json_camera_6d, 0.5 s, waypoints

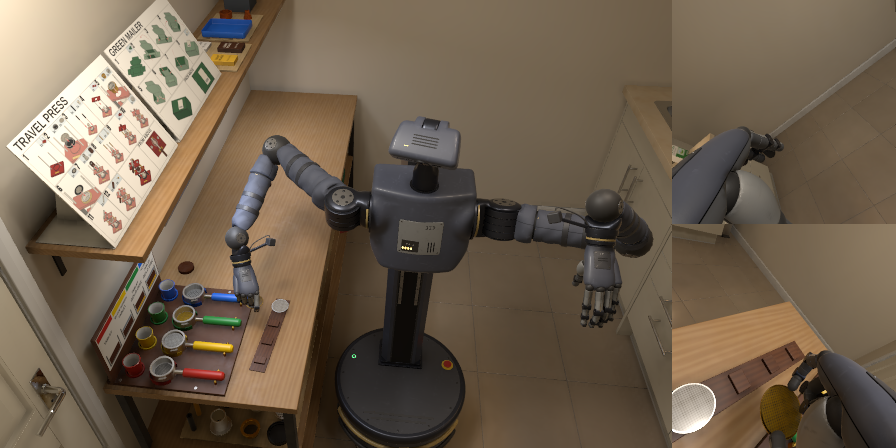R -262 253 1768, 1 75 66, 28 64 -72, 30, tips 15 16 109, 16 77 108, 6 45 63, -10 43 56, -22 41 52. L 553 174 1241, 1 75 66, 12 -66 74, 96, tips 15 12 123, 21 -106 124, 4 -106 125, -13 -107 122, -28 -104 102. Base. Camera 1440, -1 -75 -66
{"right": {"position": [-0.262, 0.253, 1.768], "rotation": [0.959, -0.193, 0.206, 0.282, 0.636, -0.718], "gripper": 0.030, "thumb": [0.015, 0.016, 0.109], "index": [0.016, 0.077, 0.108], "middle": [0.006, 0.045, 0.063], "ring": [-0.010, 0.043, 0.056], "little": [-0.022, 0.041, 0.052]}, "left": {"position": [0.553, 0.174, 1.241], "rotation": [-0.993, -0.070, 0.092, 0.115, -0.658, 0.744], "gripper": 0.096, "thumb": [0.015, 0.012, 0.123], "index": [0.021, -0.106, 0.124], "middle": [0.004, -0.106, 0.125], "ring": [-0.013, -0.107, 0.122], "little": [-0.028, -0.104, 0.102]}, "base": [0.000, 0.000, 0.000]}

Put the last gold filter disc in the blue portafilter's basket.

{"right": {"position": [-0.427, 0.208, 1.813], "rotation": [0.952, 0.201, -0.233, -0.308, 0.635, -0.709], "gripper": 0.015, "thumb": [0.016, 0.024, 0.107], "index": [0.017, 0.070, 0.107], "middle": [0.006, 0.045, 0.063], "ring": [-0.010, 0.043, 0.056], "little": [-0.022, 0.041, 0.052]}, "left": {"position": [0.552, 0.174, 1.241], "rotation": [-0.993, -0.070, 0.092, 0.115, -0.658, 0.744], "gripper": 0.096, "thumb": [0.015, 0.012, 0.123], "index": [0.021, -0.106, 0.124], "middle": [0.004, -0.106, 0.125], "ring": [-0.013, -0.107, 0.122], "little": [-0.028, -0.104, 0.102]}, "base": [0.000, 0.000, 0.000]}
